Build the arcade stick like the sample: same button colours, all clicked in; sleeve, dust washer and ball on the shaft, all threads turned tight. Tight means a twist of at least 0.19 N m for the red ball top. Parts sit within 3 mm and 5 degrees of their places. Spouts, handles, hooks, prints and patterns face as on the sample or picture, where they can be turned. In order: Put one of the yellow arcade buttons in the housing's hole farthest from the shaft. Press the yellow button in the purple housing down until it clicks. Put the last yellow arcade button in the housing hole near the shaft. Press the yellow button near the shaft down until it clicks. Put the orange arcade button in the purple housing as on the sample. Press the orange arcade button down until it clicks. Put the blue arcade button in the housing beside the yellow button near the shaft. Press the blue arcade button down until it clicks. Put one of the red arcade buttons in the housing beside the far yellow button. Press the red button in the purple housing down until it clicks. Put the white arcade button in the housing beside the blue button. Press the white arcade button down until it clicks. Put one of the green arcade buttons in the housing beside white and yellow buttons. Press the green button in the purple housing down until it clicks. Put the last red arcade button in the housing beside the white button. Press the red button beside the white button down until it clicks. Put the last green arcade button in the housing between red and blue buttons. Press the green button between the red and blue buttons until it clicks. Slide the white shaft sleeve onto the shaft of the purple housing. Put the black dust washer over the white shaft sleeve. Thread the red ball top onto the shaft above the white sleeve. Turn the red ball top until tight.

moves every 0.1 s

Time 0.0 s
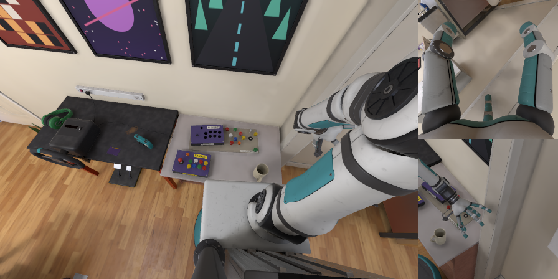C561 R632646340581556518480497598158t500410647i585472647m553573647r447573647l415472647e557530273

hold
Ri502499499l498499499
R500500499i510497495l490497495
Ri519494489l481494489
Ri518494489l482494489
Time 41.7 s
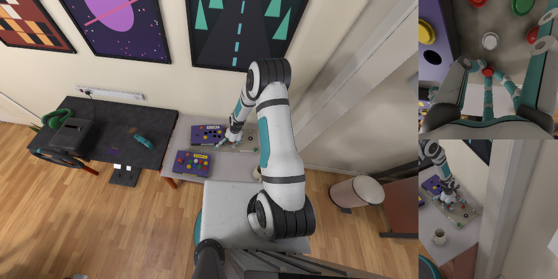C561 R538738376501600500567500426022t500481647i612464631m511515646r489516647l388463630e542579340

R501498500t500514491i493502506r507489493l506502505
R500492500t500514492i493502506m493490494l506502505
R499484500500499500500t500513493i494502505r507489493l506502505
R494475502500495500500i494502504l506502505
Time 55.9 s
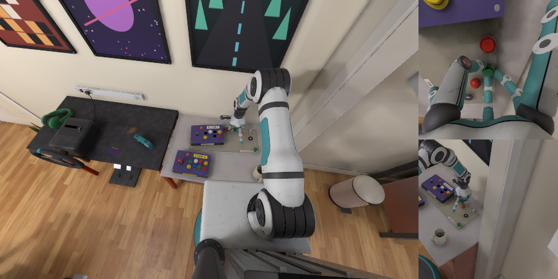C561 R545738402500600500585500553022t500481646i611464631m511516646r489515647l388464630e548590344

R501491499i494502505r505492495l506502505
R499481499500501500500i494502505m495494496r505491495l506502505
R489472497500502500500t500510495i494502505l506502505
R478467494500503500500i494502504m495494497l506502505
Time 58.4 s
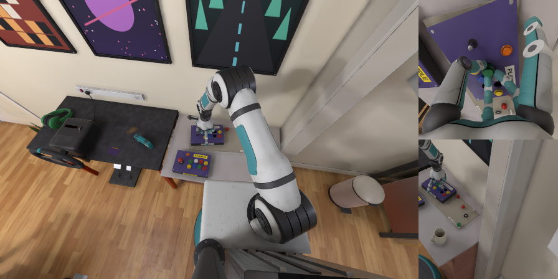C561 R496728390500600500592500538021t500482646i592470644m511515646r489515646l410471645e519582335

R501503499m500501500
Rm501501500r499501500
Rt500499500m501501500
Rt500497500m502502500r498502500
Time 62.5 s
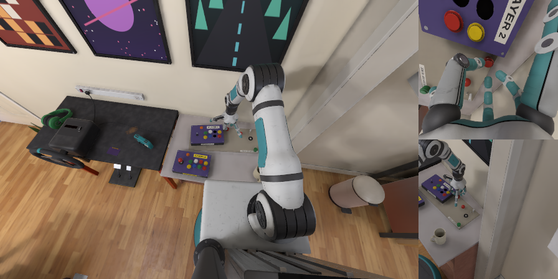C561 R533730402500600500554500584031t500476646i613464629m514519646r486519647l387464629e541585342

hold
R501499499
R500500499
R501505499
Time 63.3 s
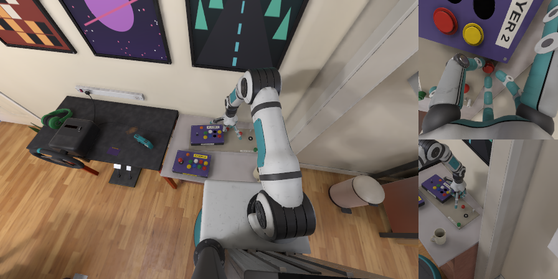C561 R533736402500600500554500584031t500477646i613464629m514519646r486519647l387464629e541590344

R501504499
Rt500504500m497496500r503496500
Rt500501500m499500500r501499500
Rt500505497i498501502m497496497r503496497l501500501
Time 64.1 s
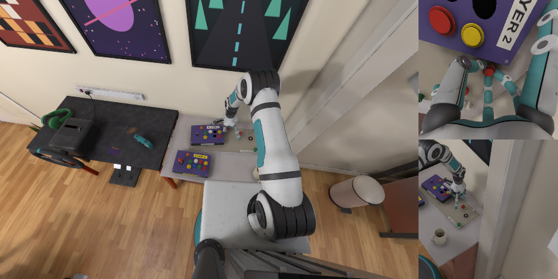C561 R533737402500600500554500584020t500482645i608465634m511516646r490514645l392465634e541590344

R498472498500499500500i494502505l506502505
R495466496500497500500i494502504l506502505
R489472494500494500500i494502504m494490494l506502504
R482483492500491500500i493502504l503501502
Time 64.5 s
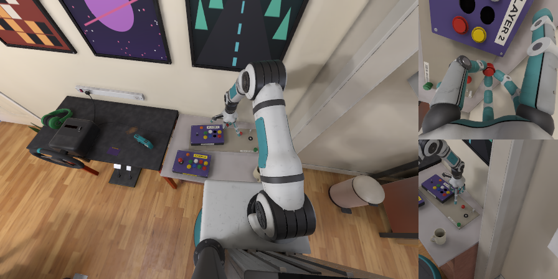C561 R530725401500600500550500586020t500482645i600468639m511516646r490514645l400467640e539581340

R473493488500488500500i493502504
R466497485500486500500i493502504l502501501
R464501483500485500500
R468502486500486500500t500511494i496501502
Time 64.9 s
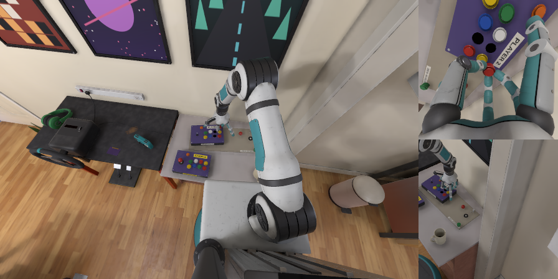C561 R517723396500600500532500595020t500482645i593470644m511515646r490514645l403469642e532578337

R479506490499490501500t500512494m493490494l503501502
R490509494500494501500l503501502
R498507498i498500501m493489494r506491495
Rl501500500
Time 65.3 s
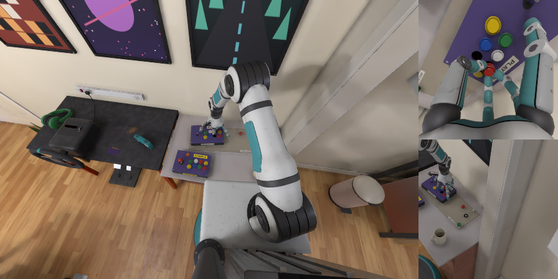C561 R511726393500600500522500598020t500482645i590471645m511515646r490514645l406470643e528580337

R501499499
hold
Rt500513493r506492495l502501501
R502502499
R502505499t500510495m495492495r504494496
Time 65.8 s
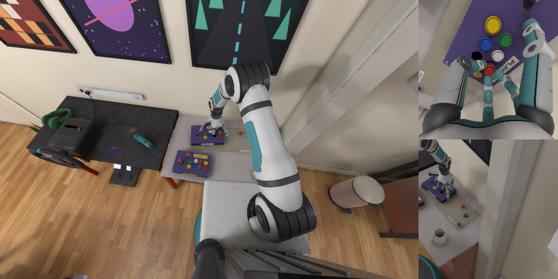C561 R511727393500600500522500598020t500482646i589471645m511515646r490514646l407470644e528580337

R502505499t500503499m498497499r501498499l499500500
R501504499t500499500m500501500r499500500l498499499
R501503499500500500500
Rt500499500m501501500r500501500
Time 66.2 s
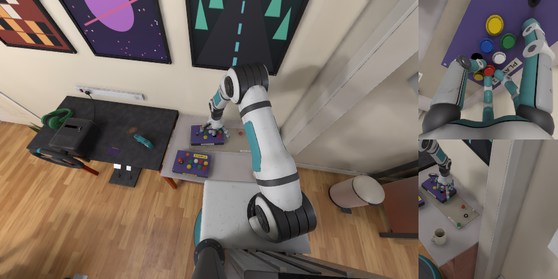C561 R511729393500600500522500598023t500480646i589471645m512517646r489515646l406470643e528582338

Rr500501500
Rt500497499m502502499r498503499
Rt500496499m502502499
Rt500497500i503499498m502502500r498503500l498499499
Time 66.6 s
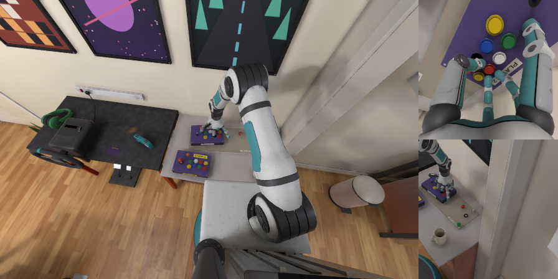C561 R511729393500600500522500598027t500477645i589471645m513518646r488517645l406469643e528582338

Rt500500501i524493484m500500501r500500501l481494486
R501496499t500505501m497497501r502497501
R501494499t500509501m495493501r505493501
R500493499t500511500m493491500r506492500
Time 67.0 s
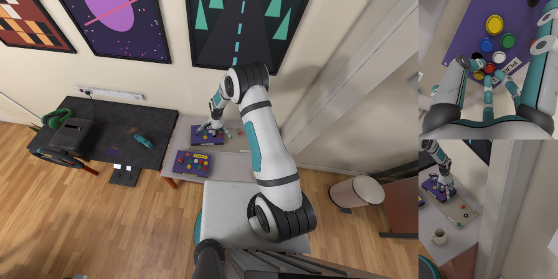C561 R511728393500600500522500598023t500481647i611464631m512516647r489515647l389464631e528581338

R499494499t500503499i501499498m498497499r502498499
R499495500t500508496i498500502m495493496r505493496l502500501
Rt500502500i501500499m498498500r501498500l500500499
R501499499t500503499i501500500m498497499r501498499l500500499
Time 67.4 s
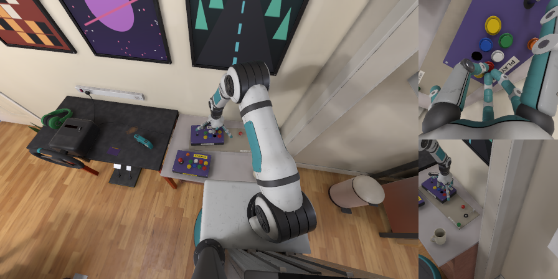C561 R511727393500600500522500598007t500489645i612464630m508509645r493509645l389464631e528580337

R501502499t500506497i498501502m496495497r504496497l503501503
R501506499t500499501i501499499m499500500r500501501l498500499
R500509499t500500501m499499499r501500500l499500500
R501512499t500503498i498500501m496497498r504497498l503501503
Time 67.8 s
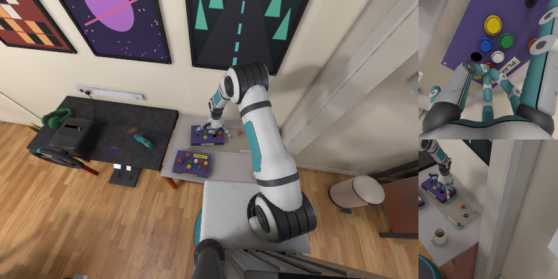C561 R511728393500600500522500598002t500492644i612463630m506506644r493506644l388464630e528581338

R501517498t500509494i495502505m493493495r507494495l506502505
R501518498t500509494i494502505r507494495l507502506
Rt500507496i494502505l506502505
Ri494502505l506502505
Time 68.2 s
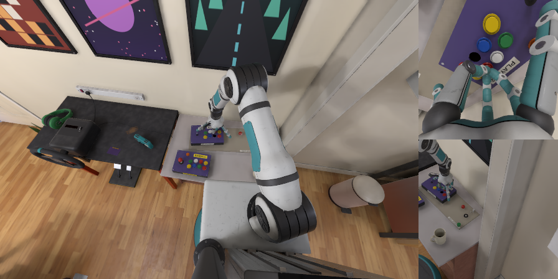C560 R510729395499600501522499598000t500494642i606465635m506504642r493504642l394466636e527583339

Ri494502505l506502505
R501513495i494502504l504501503
R501504495
R501495495i499501501r506496497
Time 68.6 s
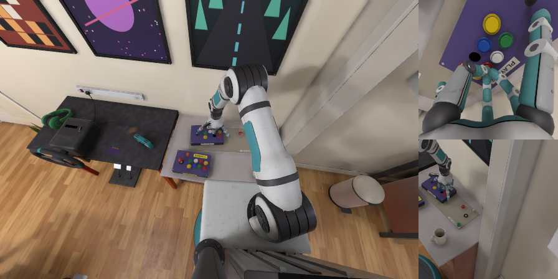C561 R511729394500600501522499598000t500494642i599468640m506505643r494504643l399467640e528582339

R503491496t500501499i504499497m498500499r503500499l497499498
R507490496t500490502i510497493m504508501r497508501l492497494
R519493490t500483504i507498495m508514503r493514503
R532497484500499500500t500484504i507497494r493513503
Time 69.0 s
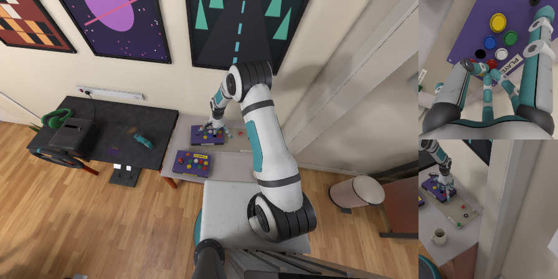C561 R514726391500600500522500598012t500486644i605466637m509511644r491511644l395466636e530578337

R543498480500498500500i504499497l496499497
R549499477500498500500i506498494l496499497
R552499476500498500500l496499497
R552499476500498500500l496499496
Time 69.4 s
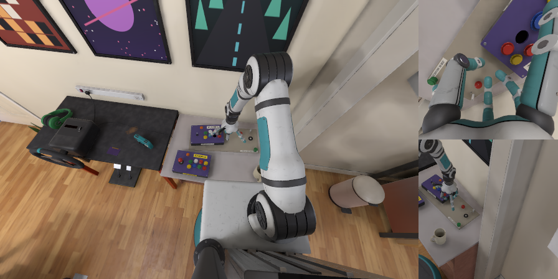C561 R534726382499600500519500598031t500476647i610464631m514519647r486519646l391465633e541572336

R551499476500498500500l496499496
R551500475500498499500
R552499476500498499500
R551500476
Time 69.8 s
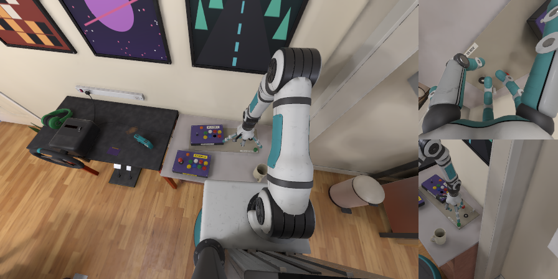C561 R556726372499600500516500599031t500476647i612464629m514519647r486519646l388464630e555569334

R550501477500498500500
R546504478
R533507484499499499500
R518510491
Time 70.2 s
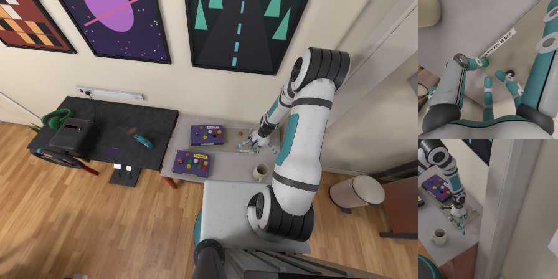C561 R574728364499600500514500599031t500476647i612464629m514519647r486519646l388464629e568569333

R507506497
hold
R500499499
hold
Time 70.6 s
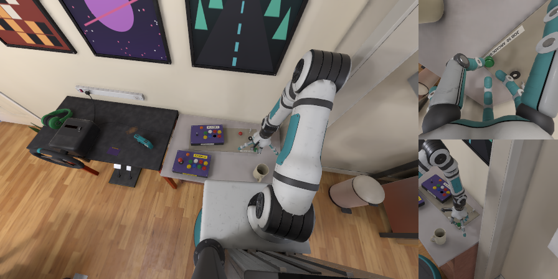C561 R576729363500600500514500599031t500476647i612464629m514519647r486519646l388464629e569570333

R500501499
R500507500
R499513500
R499517500
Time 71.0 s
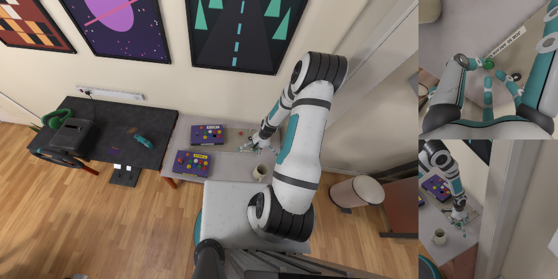C561 R576732364500600499514501599031t500476647i612464629m514519647r486519646l388464629e569572335

R499517500t500502500m499498500r501499500
R500511500t500505500m497496500r503496500
R500505499t500505500
Rt500505500m497496500r503496500
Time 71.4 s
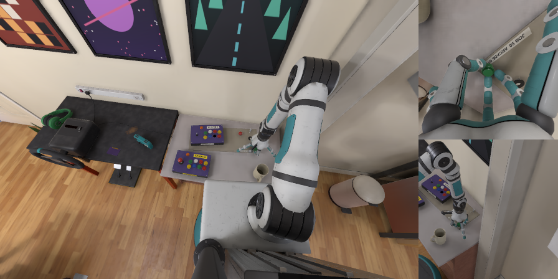C561 R576738364500600499514500599024t500480647i612464629m512516647r488516647l388464629e570577337

Rt500503499m498498499r502498499
Rt500508495i498501502m495494496r504494496l504501504
Rt500513492i495501504m492490493r507490493l506502505
R501498499t500514492i494502505m492489493r508490493l506502505
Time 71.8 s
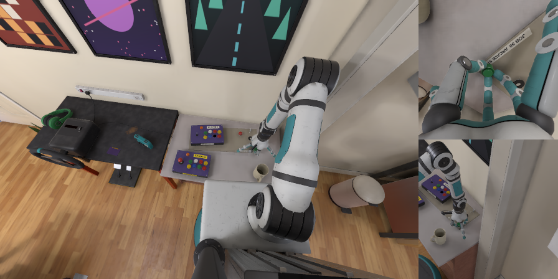C561 R576738364500600500514500599021t500482646i611464631m511515646r489515646l390464632e570577337

R500490499i494502505r508490493l506502505
R499481500i494502505l506502505
R494470501i494502505l506502505
R488465503500499500500i494502504r507490494l506502504
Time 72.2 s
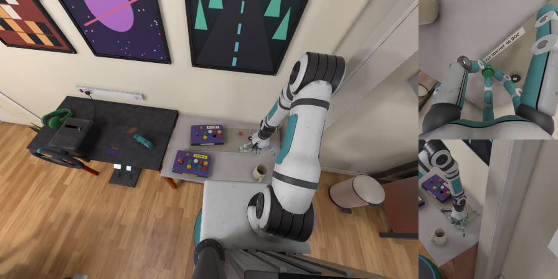C561 R575731364500600500514500599020t500482646i604466636m511514646r489515646l397467638e568571334

R476473507i494502504l506502504
R465487512500499501500i494502504
R457496514500498501500i493502504l505502503
R453499515500498500500i493502504l504501502
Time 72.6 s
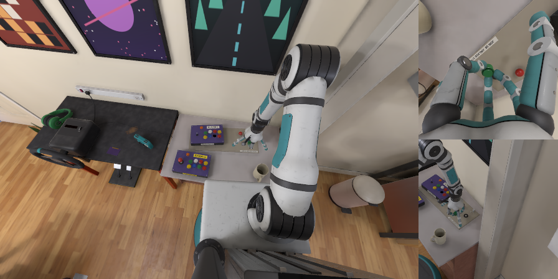C561 R561723369500600500512500599020t500482646i597469641m511514646r489515646l403469642e558566332

R451499516500498500500i493502504
R450499516500498501500i495502503l503501501
R451499516501498501500l503501501
R451499515501498500500l504501502
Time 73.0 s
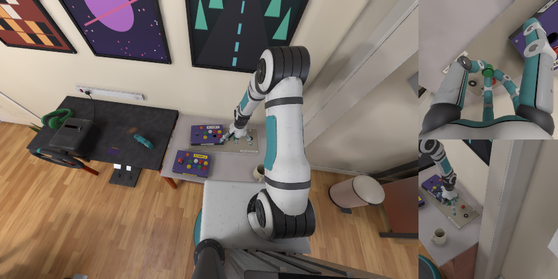C561 R540723375500600500509500600020t500482646i590471645m511514646r489515646l408470644e544568333

R451499515500498500500
R452499516500498501500
R454501515500498501500
R458502513
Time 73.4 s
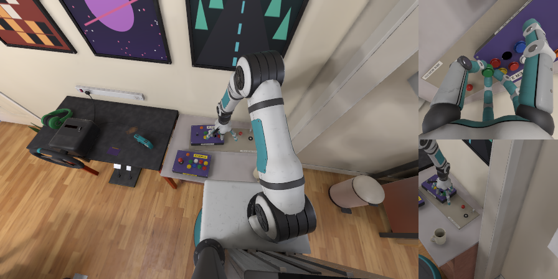C561 R519723382500600500506500600020t500482646i589471645m511514646r489515646l410471645e532572334

R471506509
R486509505501499501500
R496507501
hold
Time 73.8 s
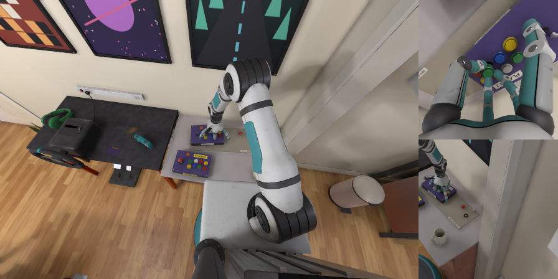C561 R510727385500600500505500600020t500482646i589471645m511514646r489515646l411471645e527576335

hold
hold
R501502500r506489494
R501505500t500510495m494492495r505492496
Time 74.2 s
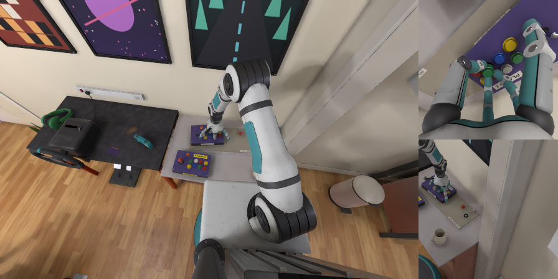C561 R510728385500600500505500600020t500482646i589471645m510514646r489515646l411471645e527577335

R501505499t500503499m498497499r502497499
R500503499t500499500m501500500r501500500
R500502499500500500500m501501500r500501500
Rt500500499
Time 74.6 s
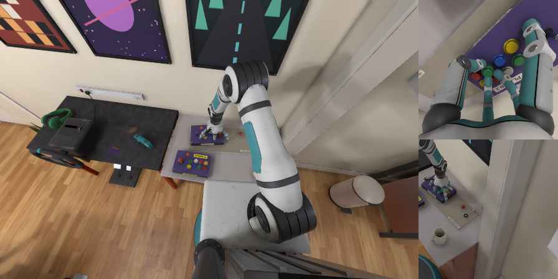C561 R510729385500600500505500600023t500480646i589471645m512515647r488516647l411471645e527578336

Rt500500499m500501499r500501499
Rt500497499m502502499r498503499
Rm502503500r498503499
Ri502499499l498500499
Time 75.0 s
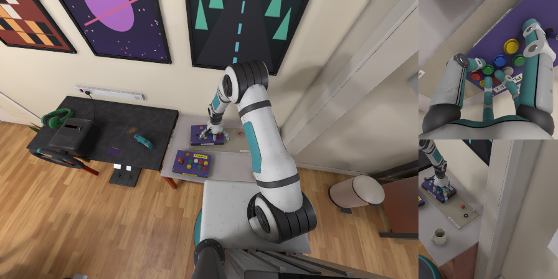C561 R510729385500600500505500600029t500478645i589471645m513518646r487519645l410471645e527578336

Rt500497501i512496493m502503501r499502501l488496493
Rt500497501i516495490m502503500r499502501l484495490
Ri516495489l484495489
Ri512496491m501502500l488496491
